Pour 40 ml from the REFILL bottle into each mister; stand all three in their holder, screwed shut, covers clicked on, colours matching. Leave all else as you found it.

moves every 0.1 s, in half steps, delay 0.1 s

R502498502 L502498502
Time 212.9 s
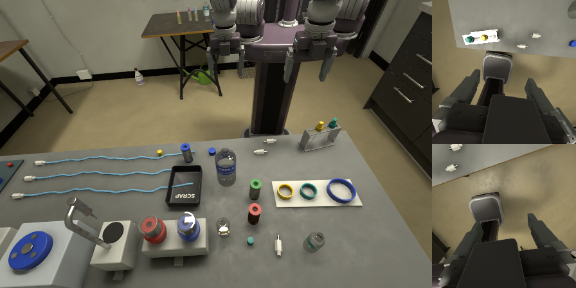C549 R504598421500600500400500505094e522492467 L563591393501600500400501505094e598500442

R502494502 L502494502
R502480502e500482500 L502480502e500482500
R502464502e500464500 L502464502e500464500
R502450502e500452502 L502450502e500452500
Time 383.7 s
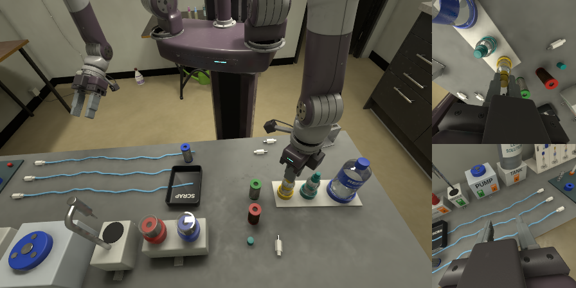C549 R383602376479554419403500526047e406504431 L546625329500600500425500434017e542506362

L502514502
L502516502
L502518502
hold
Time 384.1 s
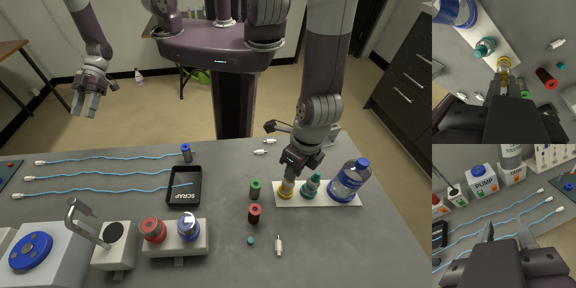C549 R383602376479554419403500526047e406504431 L546625329500600500425500434017e542507362

hold
hold
L502500500
L502498502
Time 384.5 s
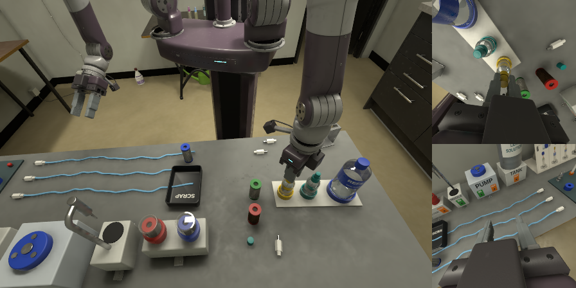C549 R383602376479554419403500526047e406504431 L546625329500600500425500434017e542507362

hold
hold
hold
L500498504
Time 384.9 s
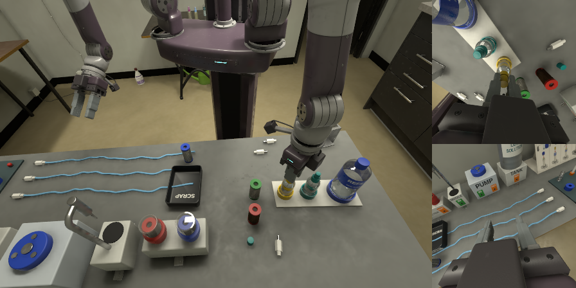C549 R383602376478554419403500526047e406504431 L546625329500600500425500434017e542506362

hold
L500498502500500500515
hold
hold
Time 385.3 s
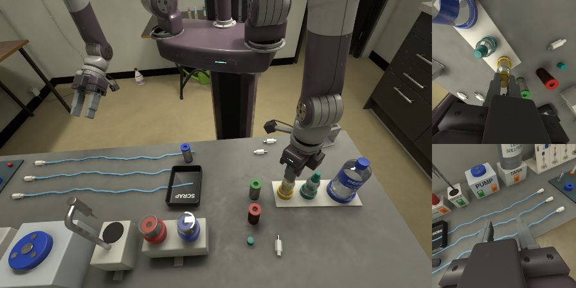C549 R384602376478554419403500526047e406504431 L546625329500600500425500434032e542506362

hold
hold
L500496502
L500486502
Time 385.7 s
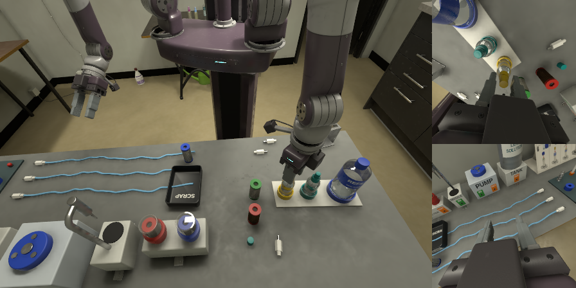C549 R384602376478554419403500526047e406504431 L546625329500600500425500434032e542506362

L498474500
L489472489500502500508
L472476469500504500500
L451484447500508500500
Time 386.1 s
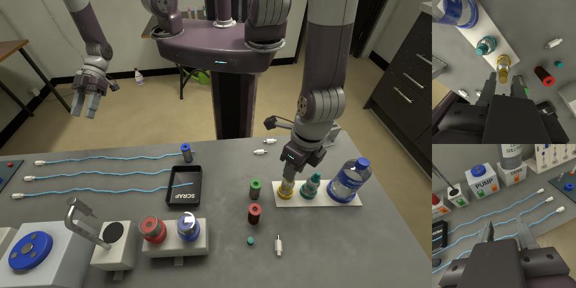C549 R384602376478554419403500526047e406504431 L545621328500600500425500434036e542504364

L432492428500512500500
L421496412498516500500
L415498406498516502500
L419506412498516502500
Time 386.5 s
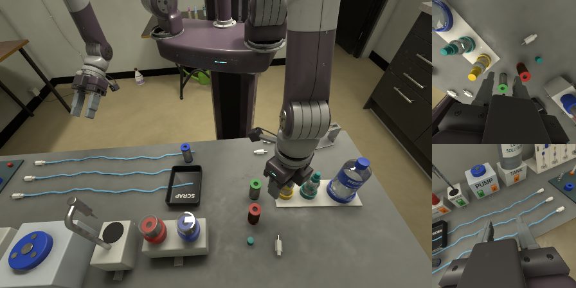C549 R383602376478554419403500526047e406504431 L533619313501600500420501440040e533508358

L426518422498516502500
L445542441498516500500
L466570464498516500500
L485576483498514502500
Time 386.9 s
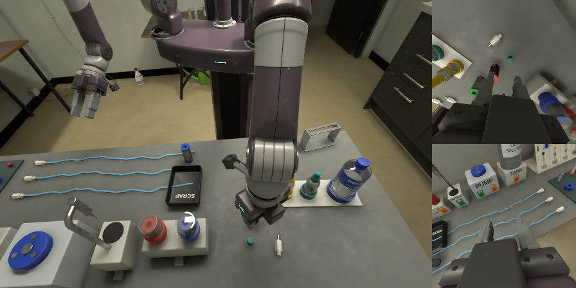C549 R383602376478554419403500526047e406504431 L518623297501600500414501450040e525522350

L496564494498510502500
L502540500
hold
hold
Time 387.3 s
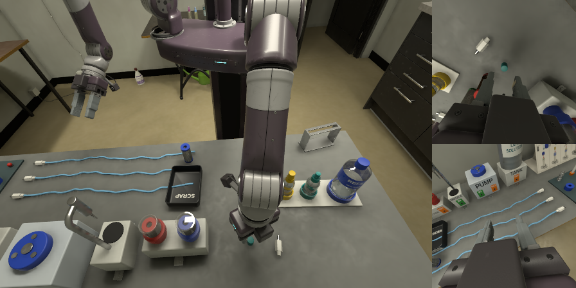C549 R384602376478554419403500526047e406504431 L516637295500600500410500456040e524534347

L500498502
hold
L502504500500500500494
L502510500
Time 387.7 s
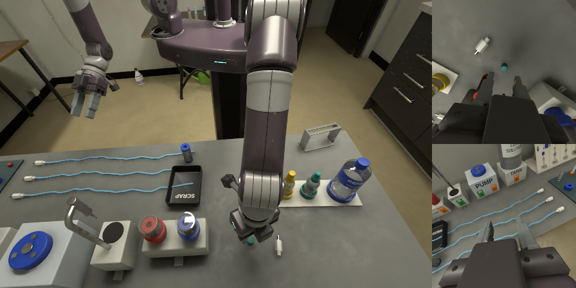C549 R383602376478554419403500526047e406504431 L516637295500600500410500456040e524534347

L502524498
L502538496
L504546498500500500496
L502546498
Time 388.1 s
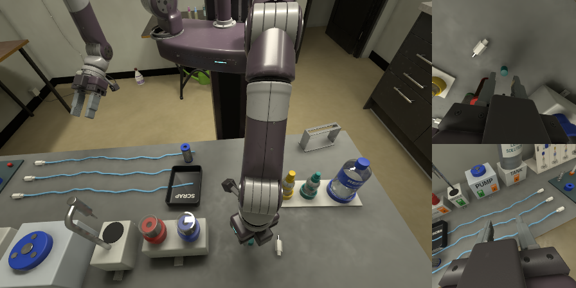C549 R383602376478554419403500526047e406504431 L516642294500600500410500456034e524539346

L502538500
L500524500
L500510502
L500502502
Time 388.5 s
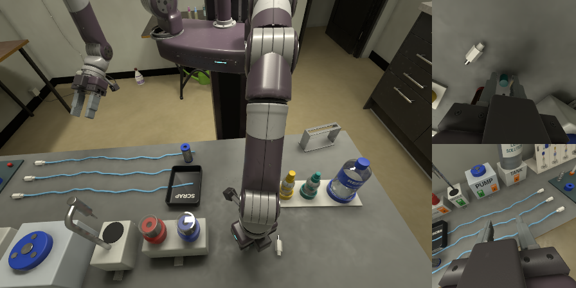C549 R383602376478554419403500526047e406504431 L516650293500600500410500456030e524547346

hold
L502498502500500500470
hold
hold
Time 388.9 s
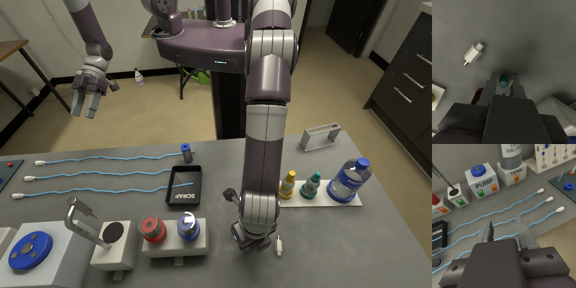C549 R383602376478554419403500526047e406504431 L516651294500600500410500456022e524547346

L500498502
hold
hold
L500490502
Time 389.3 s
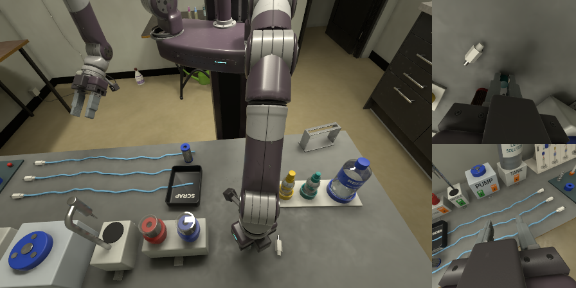C549 R383602376478554419403500526047e406504431 L516651294500600500410500456017e524547346

L502480502
L504458506498498500500
L511438509500496500500
L521416517500490500500
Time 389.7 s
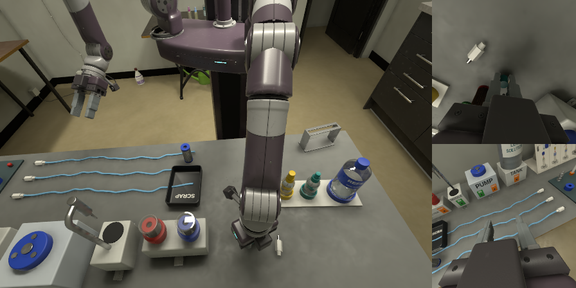C549 R383602376478554419403500526047e406504431 L517647294500600499410500456017e524543346

L529402522502486500500
L536394528502482500500
L542394532502480500500
L552414541502480500500
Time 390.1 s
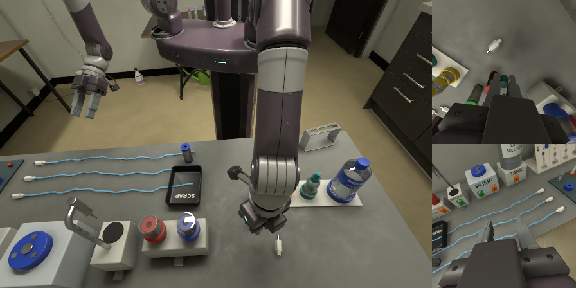C549 R383602376478554419403500526047e406504431 L522628298500600499415499448017e527523350

L567438550502480500500
L581466562502480500500
L596486569502480500500
L600498573502480500500
